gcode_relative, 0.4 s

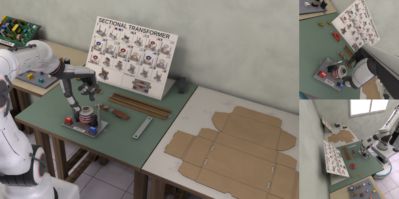R 448 4 109, -4 -34 -94, 99 -16 2, 39, tips 21 25 176, 21 108 178, 9 62 105, -14 57 94, -30 56 84. Base. Camera -479 -549 899, 77 24 -58, 33 -94 5

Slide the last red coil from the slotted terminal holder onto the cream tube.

G91 G1 X63.9 Y27.0 Z11.4 A5.6 B-0.8 C-0.5 S41.6
M100 (thumb) 0.3 -2.2 0.0
M100 (index) 0.0 2.0 0.0
